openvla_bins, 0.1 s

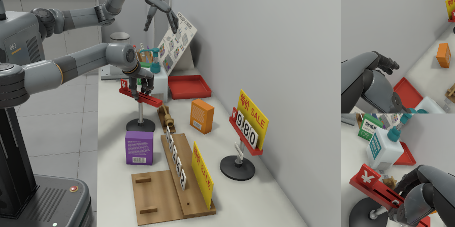R -116 -73 1102, -3 84 53, 58 -42 70, 28, tips 17 26 124, 26 70 125, 6 71 124, -13 40 67. L -42 -348 1185, -4 85 53, -100 -6 2, 96, tips 17 13 122, 29 -106 123, 6 -107 125, -18 -107 121. Camera 1483, 4 -85 -53

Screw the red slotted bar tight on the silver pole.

128 128 128 128 128 128 28 128 130 127 128 127 127 128 127 128 128 128 127 128 128 128 128 128 128 255 128 128 128 128 128 128 128 128 128 128 128 128
